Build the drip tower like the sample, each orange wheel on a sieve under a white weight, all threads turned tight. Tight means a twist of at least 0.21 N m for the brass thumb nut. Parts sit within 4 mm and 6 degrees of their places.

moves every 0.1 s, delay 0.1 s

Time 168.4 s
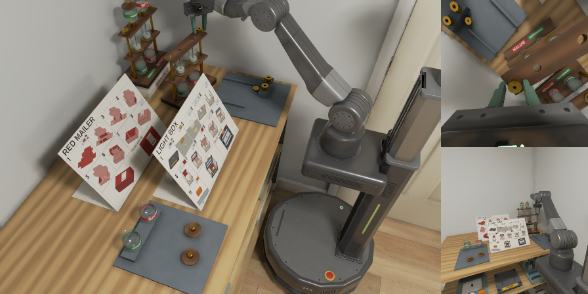C549 R479721607501600500416501445035e543661539

R501499498500442500500
R501499499500442500500
R501499499500442499500
R501499499500442499500
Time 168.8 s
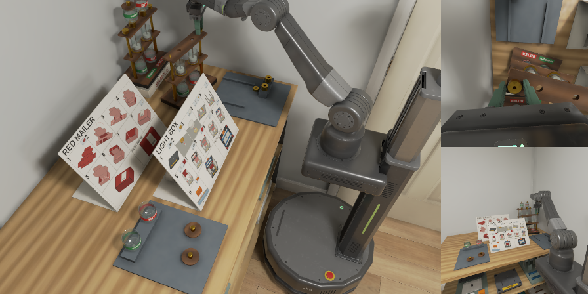C549 R479721607500600500489500401035e543661539

R501499498500442500500
R501499499500442500500
R501499499500442500500
R501499499500442500500
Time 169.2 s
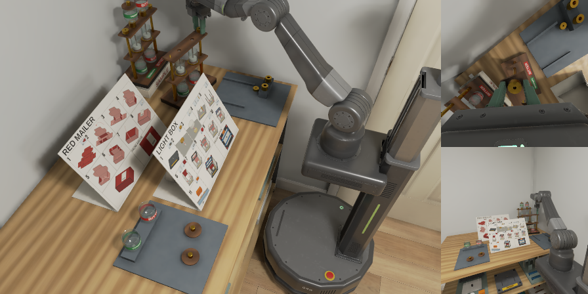C549 R479721607500600501571500429035e543661539

R501499499500443500500
R501499498500443499500
R501499498500442499500
R500499499500446500485
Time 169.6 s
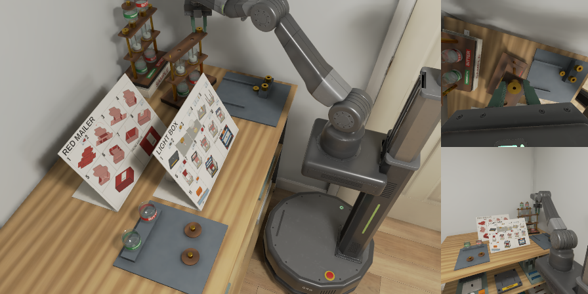C549 R479721606501600500600499510035e542661539

R501499499500466500500
R501499499500488500500
hold
hold
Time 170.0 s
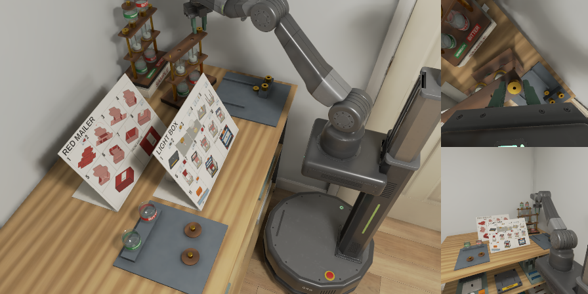C549 R479721607501600501587499549028e542661539

R501499499500500500500
hold
hold
R501499498500500500490
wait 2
R501499499500525500500
R501499499500549501500
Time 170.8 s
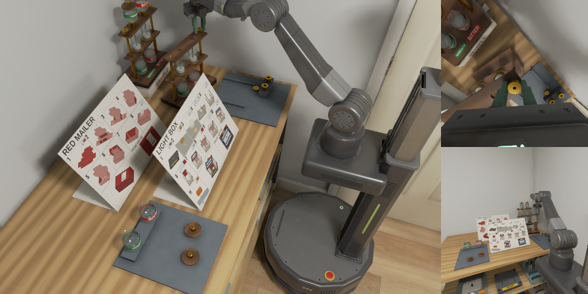C549 R479721607501600500589499545026e542661539

R501499499501557501500
R501499499501558500500
R501499498500558500500
R500499498500558500500
